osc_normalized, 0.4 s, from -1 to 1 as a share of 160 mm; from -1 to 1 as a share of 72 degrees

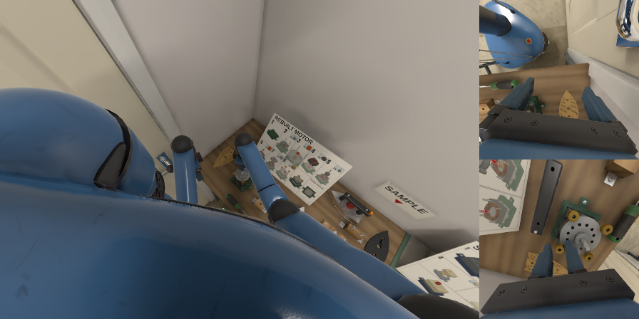R 436 169 107, -1 1 -100, -98 -19 0, 27. L 299 351 157, 1 0 -100, 61 79 0, 94. Base. Camera 88 26 903, 41 19 -89, 42 -91 0

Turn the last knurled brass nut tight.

[-0.001, -0.002, 0.001, -0.004, -0.002, 0.718, 0.43, 0.000, 0.000, 0.000, 0.000, 0.000, 0.000, -0.99, 0.000, 0.000, 0.000]
